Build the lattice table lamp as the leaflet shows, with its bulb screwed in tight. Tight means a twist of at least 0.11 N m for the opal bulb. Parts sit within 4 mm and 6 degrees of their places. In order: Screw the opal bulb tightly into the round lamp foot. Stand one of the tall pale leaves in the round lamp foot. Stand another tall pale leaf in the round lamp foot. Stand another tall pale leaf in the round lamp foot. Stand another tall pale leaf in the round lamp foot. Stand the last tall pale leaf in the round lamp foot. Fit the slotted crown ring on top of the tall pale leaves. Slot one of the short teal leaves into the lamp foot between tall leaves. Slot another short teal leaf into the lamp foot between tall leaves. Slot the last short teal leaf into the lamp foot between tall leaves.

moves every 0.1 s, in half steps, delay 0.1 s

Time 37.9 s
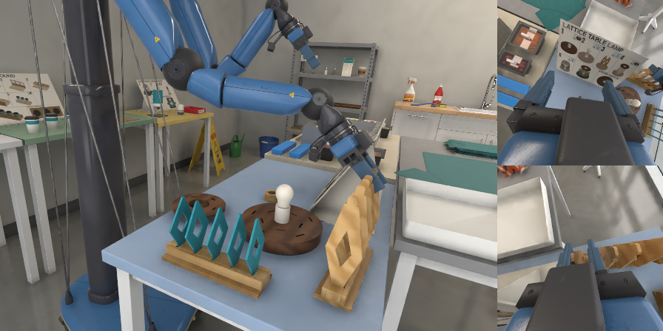C518 R578559402562569463448500415016e464504434 L559496517564576485477500403094e471512538

hold
R500496500
R500478500
R497460501500502500500
R491462503500506500500
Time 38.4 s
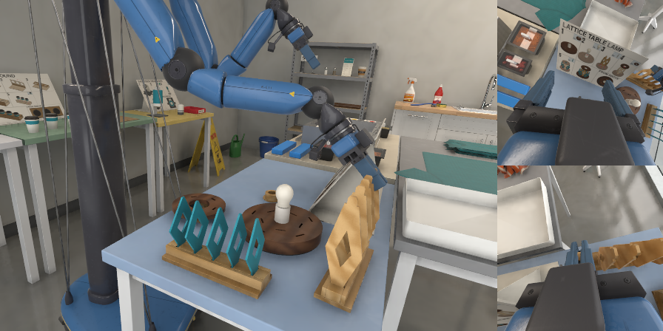C518 R579555402562569463448500415008e463505435 L560496517564576485477500403094e471512538

R479472506499510497500
R454474512496524494500
R427474516494538494500
R403470512494544494500
R389464503494544494500
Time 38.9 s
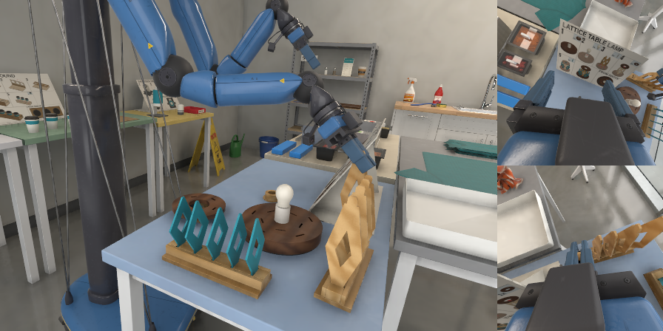C518 R566548405554566448431500428008e452511440 L560496517564576485477500403094e471512538

R384466493495536496500
R386474489498528499500
R386490502501528503500
R387506521505532504500
R397518537507536504500
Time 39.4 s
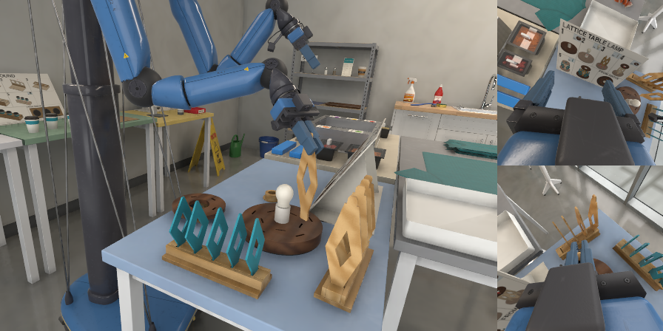C518 R535541406537565433412501452008e433518442 L559496517564576485477500403094e471512538

R411526544507536504500
R438530540505532504500
R464530532505526504500
R485526520504518501500
R501518511502512501500
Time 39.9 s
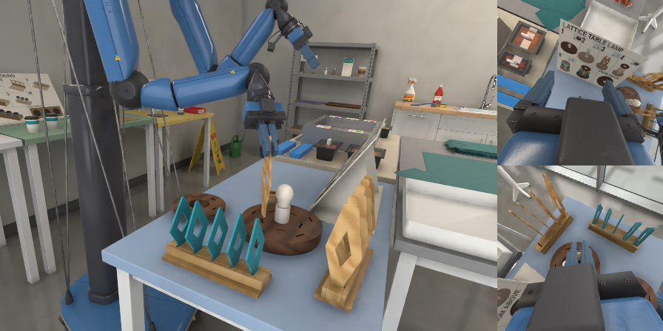C518 R517548416516569429402500479008e430518444 L559496517564576485477500403094e471512538

R504512506
R503506503502502501500
R501502503
hold
hold
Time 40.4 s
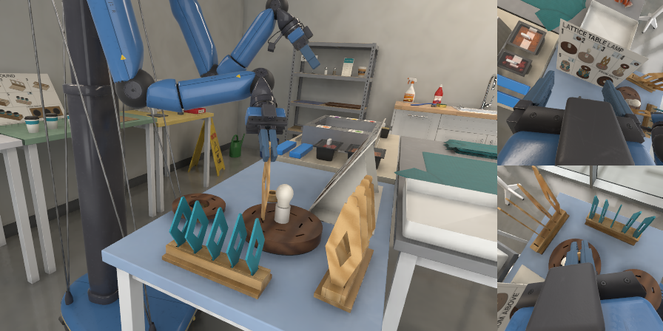C518 R518551417512570429401500483008e432518444 L559496517564576485477500403094e471512538

hold
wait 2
R499504497
R499508497
R498510499
R500510500
